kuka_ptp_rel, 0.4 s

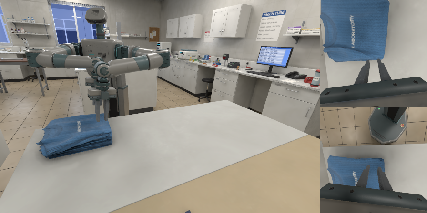R joints 87 -6 -93 102 -95 94 83, 434 149 168, 6 -9 -99, -43 90 -11, 30. L joints 92 51 -98 102 -90 76 -81, 625 291 166, 7 -9 -99, -74 66 -11, 30. Torso joints 750. Base. Camera 1295 719 555, -91 -16 -38, -19 98 4

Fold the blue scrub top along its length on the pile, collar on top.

R: PTP_REL {A1 0.38, A2 3.41, A3 1.63, A4 1.47, A5 1.13, A6 0.50, A7 11.82}
L: PTP_REL {A1 0.91, A2 -3.74, A3 0.62, A4 -3.11, A5 0.81, A6 2.21, A7 13.89}
